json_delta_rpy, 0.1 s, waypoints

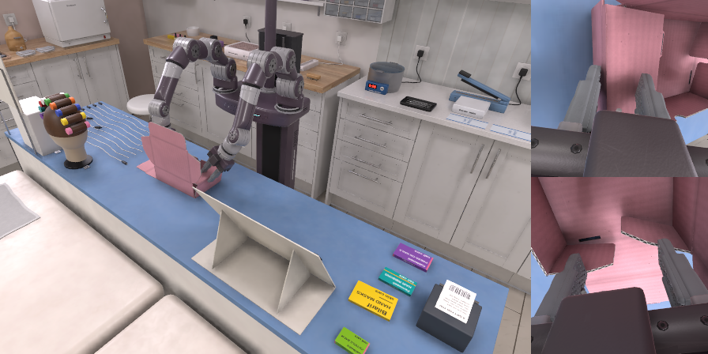R 530 -119 77, -1 0 -100, 100 -2 -1, 75. L 530 113 80, 27 -52 -81, -17 -85 49, 38. Base. Camera 1353 941 860, -68 -46 -57, -57 82 2

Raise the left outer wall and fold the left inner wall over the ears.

{"right": {"position": {"x": -1.6, "y": -1.2, "z": -10.0}, "rotation": {"roll": 0.2, "pitch": 0.7, "yaw": 0.0}, "grip": 0.81}, "left": {"position": {"x": 4.2, "y": -13.7, "z": -0.9}, "rotation": {"roll": 3.8, "pitch": -2.6, "yaw": 1.1}, "grip": 0.40}, "base": {"forward": -0.2, "left": 0.3, "turn_left": 0.0}}
